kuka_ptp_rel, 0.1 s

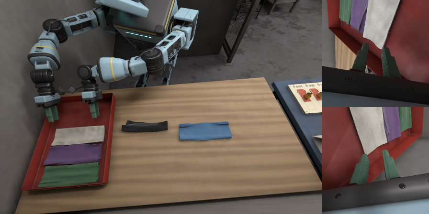R joints 132 32 -106 67 -86 38 -79, 780 -198 932, 65 32 -69, 62 30 72, 27. L joints 130 -5 -99 64 -126 89 7, 685 -11 932, 65 31 -69, -62 -31 -72, 27. Torso joints 328. Base. Camera 883 448 1597, -46 -22 -86, -37 93 -4

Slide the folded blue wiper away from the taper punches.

R: PTP_REL {A1 0.75, A2 -0.30, A3 0.58, A4 -0.45, A5 0.47, A6 1.19, A7 -0.31}
L: PTP_REL {A1 0.99, A2 0.10, A3 0.65, A4 -0.16, A5 0.60, A6 0.57, A7 -0.85}
